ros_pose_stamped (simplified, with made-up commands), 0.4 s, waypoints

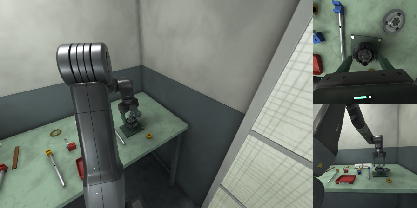R 523 -243 941, 0 0 -100, 29 -96 0, 78. Base. Camera -94 -48 1469, 70 -44 -56, -53 -85 0
pose: {position: {x: 0.5229, y: -0.2435, z: 0.9406}, orientation: {x: -0.989, y: -0.145, z: -0.001, w: 0.001}}
gripper: {position: 0.0784}
base: {forward: 0.0000, left: 0.0000, turn_left: 0.000}

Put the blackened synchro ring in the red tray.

pose: {position: {x: 0.5232, y: -0.2437, z: 0.9286}, orientation: {x: -0.989, y: -0.146, z: -0.001, w: 0.001}}
base: {forward: -0.0002, left: 0.0000, turn_left: 0.000}
